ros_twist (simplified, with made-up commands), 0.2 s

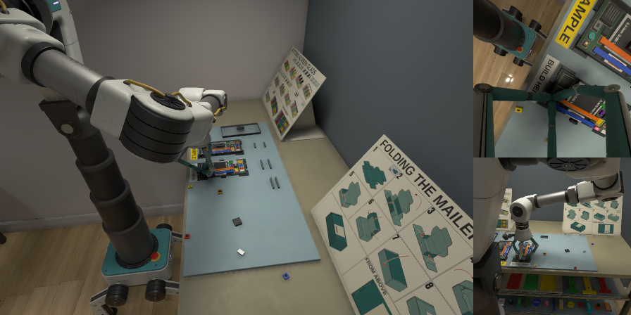R 366 -50 3, 0 0 -100, 100 1 0, 6, tips 0 -10 167, 9 4 167, -8 4 167. Base. Camera 432 -774 633, 6 79 -61, 99 -11 -4

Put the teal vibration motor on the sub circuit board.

twist: {linear: {x: 0.001, y: 0.002, z: -0.002}, angular: {x: 0.00, y: 0.00, z: 0.00}}
gripper: {position: 0.005}
thumb: {thumb_x: 0.000, thumb_y: -0.007, thumb_z: 0.003}
index: {index_x: 0.014, index_y: 0.002, index_z: 0.004}
middle: {middle_x: -0.014, middle_y: 0.004, middle_z: 0.009}
cmd_vel: {linear: {x: 0.000, y: 0.000}, angular: {z: 0.00}}
